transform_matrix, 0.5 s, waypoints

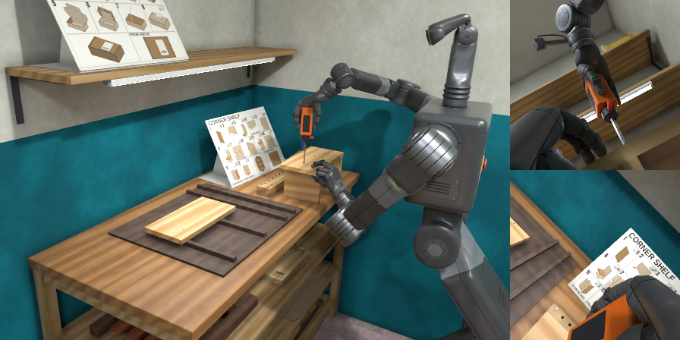R 502 -211 303, 5 0 -100, 98 18 5, 36, tips 9 21 123, 22 70 125, 5 74 125, -13 69 122, -28 88 110. L 438 -179 144, 98 -22 2, 2 -1 -100, 27, tips 15 -26 124, 24 -67 126, 6 -68 125, -10 -40 66, -22 -39 60. Base. Camera -105 1272 689, 45 -83 -34, -87 -49 3
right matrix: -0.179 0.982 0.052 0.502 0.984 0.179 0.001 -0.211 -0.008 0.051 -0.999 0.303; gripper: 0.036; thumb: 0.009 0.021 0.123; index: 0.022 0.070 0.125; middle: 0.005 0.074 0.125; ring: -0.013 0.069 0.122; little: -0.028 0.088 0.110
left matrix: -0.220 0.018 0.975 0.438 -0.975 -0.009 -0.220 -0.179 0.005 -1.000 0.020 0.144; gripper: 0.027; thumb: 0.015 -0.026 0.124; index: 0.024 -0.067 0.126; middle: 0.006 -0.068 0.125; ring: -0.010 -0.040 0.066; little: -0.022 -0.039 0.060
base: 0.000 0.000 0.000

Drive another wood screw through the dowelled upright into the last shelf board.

right matrix: -0.163 0.986 0.026 0.500 0.986 0.164 -0.007 -0.214 -0.012 0.025 -1.000 0.281; gripper: 0.021; thumb: 0.017 0.048 0.116; index: 0.020 0.056 0.122; middle: 0.004 0.064 0.123; ring: -0.012 0.064 0.121; little: -0.028 0.089 0.110
left matrix: -0.220 0.016 0.975 0.439 -0.975 -0.008 -0.220 -0.180 0.005 -1.000 0.018 0.144; gripper: 0.026; thumb: 0.015 -0.027 0.124; little: -0.021 -0.039 0.060
